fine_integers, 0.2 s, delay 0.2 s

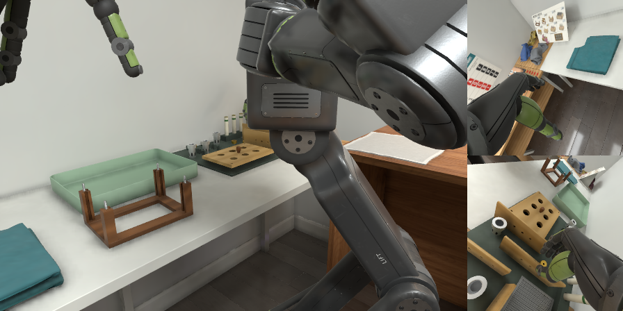R 201 -662 873, -1 1 -100, 41 91 0, 24, tips 15 28 125, 21 66 125, 4 66 125, -12 67 122, -28 69 109. L 201 479 1175, -1 0 -100, -94 -34 1, 96, tips 15 12 123, 21 -106 124, 4 -106 125, -13 -107 122, -28 -104 102. Base. Camera -26 768 1192, 22 -92 -31, -97 -22 -3
20114,-66236,87279,-6525,-30604,-48,2357,1464,2765,12468,2095,6624,12516,409,6620,12511,-1240,6709,12170,-2797,6937,10914,20078,47894,117537,25676,-18031,-69,9600,1506,1199,12309,2111,-10567,12423,398,-10620,12530,-1254,-10690,12154,-2813,-10438,10222,0,0,0

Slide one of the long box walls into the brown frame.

20388,-66134,84084,-6651,-30577,72,2400,1474,2736,12474,2093,6643,12521,410,6660,12532,-1243,6714,12174,-2783,6983,10909,20106,47888,117536,25680,-18031,-70,9600,1502,1195,12310,2112,-10563,12425,398,-10616,12531,-1257,-10692,12153,-2815,-10435,10223,-2,22,4
